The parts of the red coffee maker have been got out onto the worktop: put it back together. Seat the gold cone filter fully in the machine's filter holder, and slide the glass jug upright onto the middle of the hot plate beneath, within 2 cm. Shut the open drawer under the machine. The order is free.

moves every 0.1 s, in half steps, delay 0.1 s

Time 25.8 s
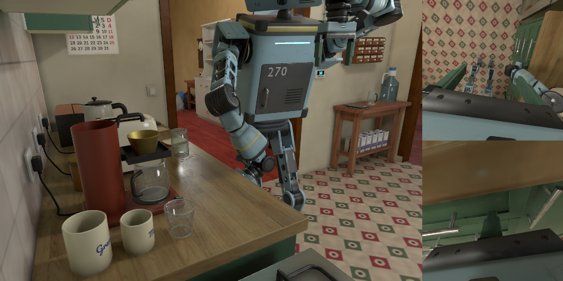C517 R507632480424550459451496587000e507540492 L599513483501600500405501469110e661465527

R509496507498502502510
R537490521500502502507
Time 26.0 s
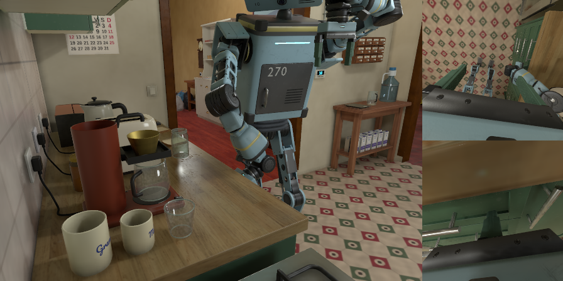C517 R507632481423549459451496587000e507540492 L598513483501600500405501469110e661465527

R564486535500500502525
R570482538
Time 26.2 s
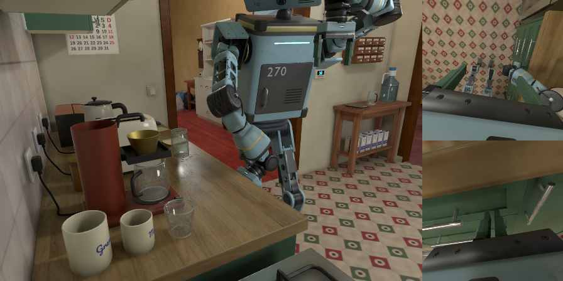C517 R512630483423549460452496588004e509541492 L598513483501600500405501469110e661465527

R566476535500500500540
R563470533500500500536
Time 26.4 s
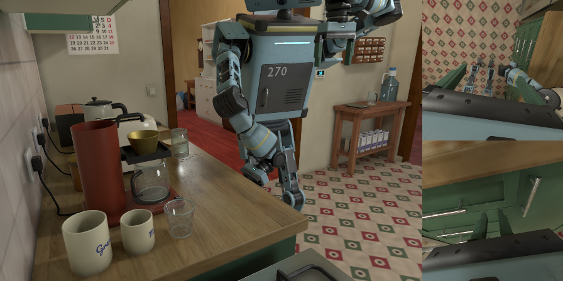C517 R519628488423549460452496587030e514542493 L598513483501600500405501469110e661465527

R563466533500500500540
R563466533500500500540
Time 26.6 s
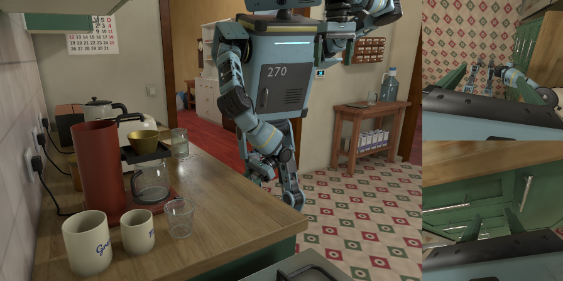C517 R526624491423549459451496587059e518542493 L598513483501600500405501469110e661465527

R559468532500500500540
R548474525498500500529e540496500
